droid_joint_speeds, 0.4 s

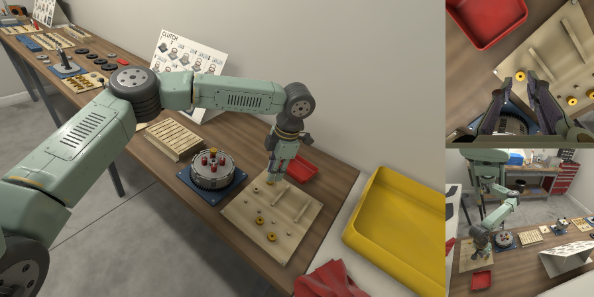R joints -38 102 94 79 77 88 -8, 822 -23 60, 0 -1 -100, -54 -84 1, 28. Torso joints 618. Base. Camera 378 -246 547, 52 54 -66, 76 -64 8

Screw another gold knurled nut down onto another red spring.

[0.00, -0.03, 0.03, 0.03, 0.05, -0.05, -0.01, 0.76, 0.000, 0.000, 0.000, 0.000]
